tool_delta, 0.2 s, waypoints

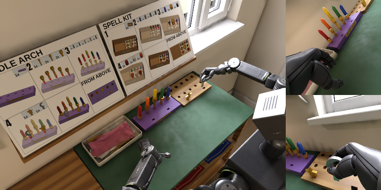R 364 963 1056, -59 64 -50, -65 0 76, 4, tips 13 33 103, 19 49 105, 5 49 105, -9 35 47, -18 35 43. L 19 1022 608, -4 99 16, 23 17 -96, 38, tips 13 -14 105, 18 -64 105, 3 -64 105, -10 -65 102, -23 -67 92. Base. Camera 1091, 0 72 70, 100 0 0

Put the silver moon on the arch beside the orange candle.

R529496518500500500496t501511496i499495498m500495497r500500500l501499501 L500500500500500500501t500500500i500500500m500500500r500501500l500500500 B500500500
